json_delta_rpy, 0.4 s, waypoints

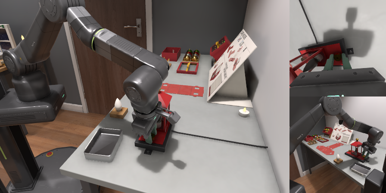R 586 -417 40, 13 28 -95, -56 -77 -30, 25. Base. Camera 521 -906 451, 9 88 -47, 99 -12 -4

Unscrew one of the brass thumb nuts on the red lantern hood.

{"arm": {"position": {"x": 0.4, "y": 0.3, "z": 1.0}, "rotation": {"roll": -12.7, "pitch": -10.3, "yaw": 53.8}, "grip": 0.17}, "base": {"forward": -0.1, "left": 0.0, "turn_left": 0.0}}
